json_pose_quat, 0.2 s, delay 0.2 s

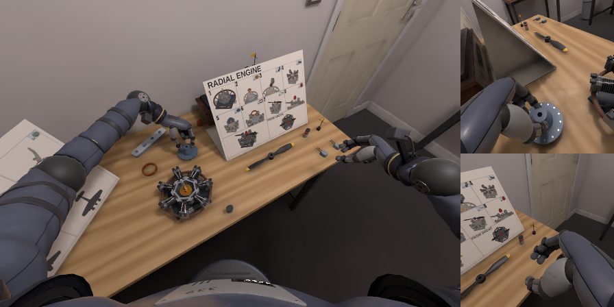R 449 -331 172, 35 51 -79, 82 -57 0, 29, tips 15 25 124, 24 69 125, 7 68 126, -10 40 66, -21 39 60. L 572 169 44, -35 -13 -93, -34 94 0, 11, tips 15 -28 124, 15 -64 126, 6 -44 69, -10 -40 61, -21 -40 55. Base. Head 0 54. Camera 123 0 625, 58 0 -81, 0 -100 0
{"right": {"position": [0.449, -0.331, 0.172], "rotation": [0.152, -0.838, -0.437, -0.289], "gripper": 0.029, "thumb": [0.015, 0.025, 0.124], "index": [0.024, 0.069, 0.125], "middle": [0.007, 0.068, 0.126], "ring": [-0.010, 0.040, 0.066], "little": [-0.021, 0.039, 0.060]}, "left": {"position": [0.572, 0.169, 0.044], "rotation": [0.188, 0.169, -0.967, 0.034], "gripper": 0.011, "thumb": [0.015, -0.028, 0.124], "index": [0.015, -0.064, 0.126], "middle": [0.006, -0.044, 0.069], "ring": [-0.010, -0.040, 0.061], "little": [-0.021, -0.040, 0.055]}, "base": [0.000, 0.000, 0.000], "head": [0.000, 0.950]}

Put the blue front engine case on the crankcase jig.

{"right": {"little": [-0.021, 0.040, 0.059]}, "left": {"position": [0.572, 0.169, 0.079], "gripper": 0.000, "thumb": [0.016, -0.037, 0.122], "index": [0.017, -0.056, 0.123], "middle": [0.006, -0.044, 0.065], "ring": [-0.010, -0.041, 0.058], "little": [-0.021, -0.041, 0.052]}, "head": [0.002, 0.951]}
